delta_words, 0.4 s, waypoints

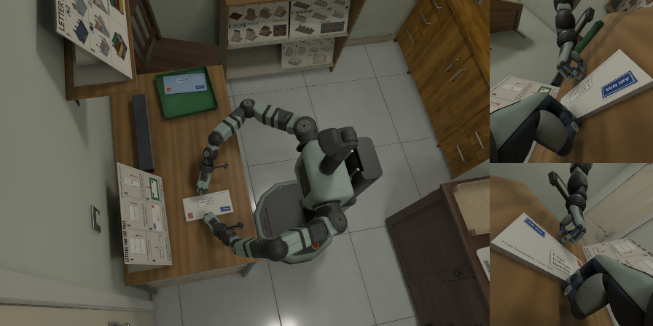R -72 1760 550, -9 95 -29, -24 -30 -92, 0, tips 17 37 68, 15 39 104, 5 37 63, -9 34 56. L -42 1759 421, -21 95 21, 63 30 -71, 0, tips 18 -37 67, 15 -38 103, 5 -37 62, -8 -33 56. Base. Camera 2589, 6 93 37, 100 -7 0

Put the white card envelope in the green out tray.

R right 2 up 4 near 8 tipaway 0 open 1t501501501i499503501m500499500r500500500 L left 2 up 3 away 7 tipaway 0t500499500i499496501m500501501r500500500 B499500500
